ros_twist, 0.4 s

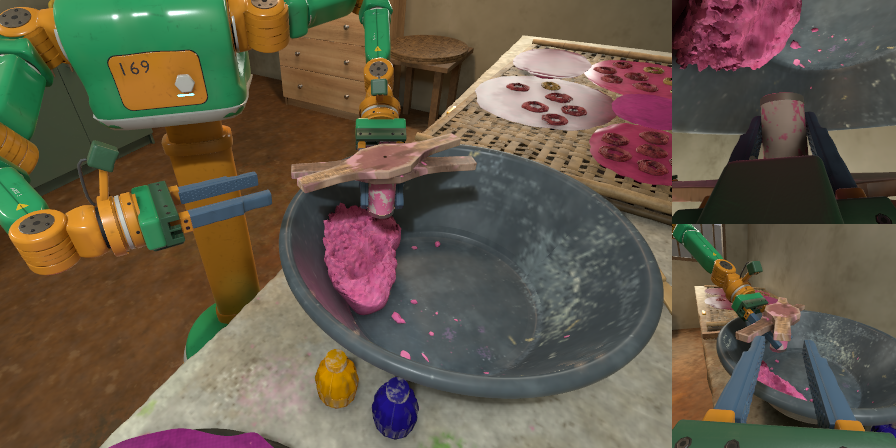R 382 127 251, -28 96 -5, 96 28 1, 40. L 331 317 166, 82 -20 -54, 23 97 -1, 43. Camera 825 144 537, -76 15 -63, 21 98 -2

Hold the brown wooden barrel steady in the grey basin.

right_twist: {linear: {x: 0.009, y: -0.039, z: 0.025}, angular: {x: 0.02, y: -0.01, z: 0.01}}
right_gripper: {position: 0.040}
left_twist: {linear: {x: 0.001, y: 0.001, z: 0.000}, angular: {x: 0.00, y: 0.00, z: 0.00}}
left_gripper: {position: 0.033}
